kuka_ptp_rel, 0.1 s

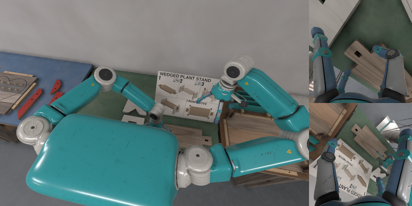R joints 78 93 -45 122 -62 106 144, 325 -355 357, 0 0 -100, 0 100 0, 126, tips 0 -73 123, 96 0 108, 0 72 123, -96 0 108. L joints 98 1 -98 89 -87 63 108, 288 -102 55, -1 0 -100, 100 3 0, 77, tips 0 45 123, 94 0 111, 0 -45 123, -94 0 111. Torso joints 481. Base. Camera -83 -147 878, 57 9 -82, 19 -98 2

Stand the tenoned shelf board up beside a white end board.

L: PTP_REL {A1 -0.29, A2 -0.50, A3 -0.30, A4 -0.34, A5 -0.28, A6 -0.22, A7 0.20}
L: GRIP(76.9)
